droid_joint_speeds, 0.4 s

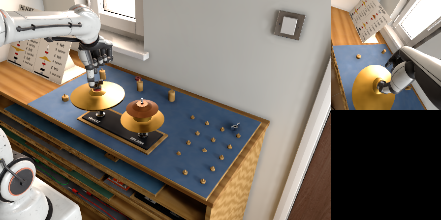R joints -6 -14 118 14 51 -59, 521 140 185, 3 1 -100, 80 60 3, 46, tips 21 19 177, 21 112 178, 9 61 105, -14 58 92, -30 56 84. Torso joints 365. Base. Camera -180 -644 752, 68 45 -58, 56 -83 2

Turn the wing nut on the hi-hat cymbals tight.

[0.01, 0.32, -0.30, 0.11, 0.14, -0.36, 0.66, 0.002, 0.001, 0.000, 0.000, 0.000, 0.000, 0.000, 0.000, 0.000, 0.000, -0.003, 0.002, 0.000, 0.000, 0.000, 0.000, 0.000, 0.000, 0.000]
